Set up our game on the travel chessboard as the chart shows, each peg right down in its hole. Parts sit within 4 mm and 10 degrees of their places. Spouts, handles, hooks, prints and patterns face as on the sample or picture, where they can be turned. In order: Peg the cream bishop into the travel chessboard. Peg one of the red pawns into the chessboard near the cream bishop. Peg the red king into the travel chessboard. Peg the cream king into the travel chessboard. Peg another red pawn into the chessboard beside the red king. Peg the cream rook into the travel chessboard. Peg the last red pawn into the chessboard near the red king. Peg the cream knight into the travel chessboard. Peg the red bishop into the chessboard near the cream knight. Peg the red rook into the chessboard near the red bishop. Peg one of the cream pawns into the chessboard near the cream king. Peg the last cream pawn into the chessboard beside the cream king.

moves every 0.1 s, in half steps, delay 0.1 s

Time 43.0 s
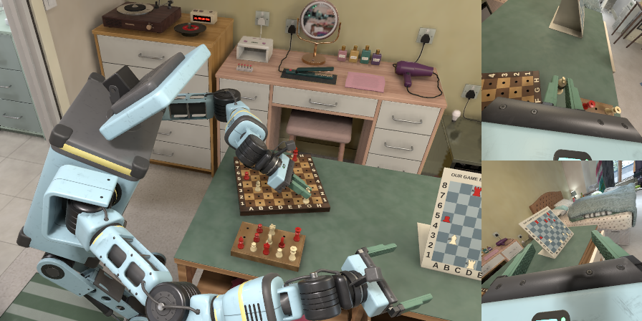C537 R592671379594508533532515406110e470692374 L557701476581556483479500402015e495675562

L523530566500482500500
L517532551502486499500
L509526531502492499500
L503520512
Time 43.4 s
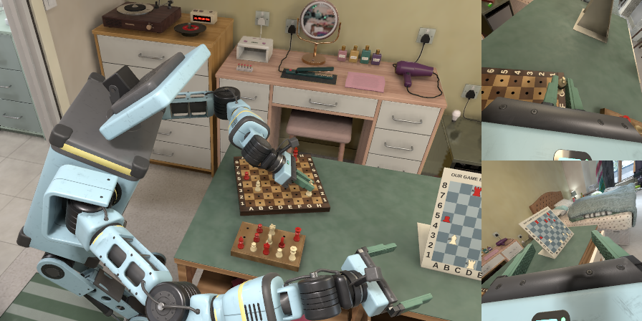C537 R592671379594508533531515406110e470692374 L562708489583556493491500400015e494679568

L501512502
L500506500
hold
L500502500
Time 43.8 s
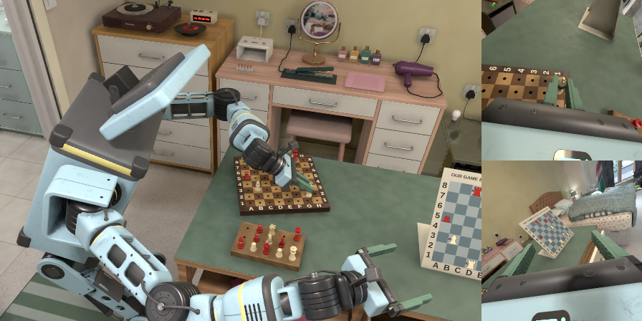C537 R592671379594508533531515406110e470692374 L562710490583556493492500400015e494679568

hold
hold
hold
L500502500
L500506500
